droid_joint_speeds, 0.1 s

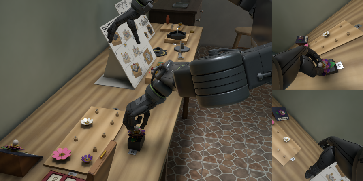R joints 119 26 -112 100 77 -67 78, 566 -56 270, 0 0 -100, 100 0 0, 81, tips 13 -10 103, 18 89 104, 3 90 105, -11 90 102, -24 88 86. L joints 91 48 -115 122 38 -71 102, 485 171 69, -1 -2 -100, -98 -20 1, 17, tips 12 -24 104, 20 -54 105, 5 -54 105, -8 -34 55, -18 -32 49. Torso joints 706. Base. Camera 375 938 582, 13 -88 -45, -99 -15 1

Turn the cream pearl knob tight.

[0.03, 0.00, 0.00, 0.00, 0.03, -0.01, -0.02, 0.00, 0.000, 0.000, 0.000, 0.000, 0.000, 0.000, 0.000, 0.000, 0.000, 0.000, 0.000, 0.000, 0.000, 0.000, 0.000, 0.90, -1.14, -1.03, -0.41, 1.29, -0.35, 2.29, 0.78, 0.000, 0.000, 0.000, 0.000, 0.000, 0.000, 0.000, 0.010, 0.000, 0.000, 0.000, 0.000, 0.000, 0.000, 0.000, -0.013, 0.000, 0.000, 0.00]
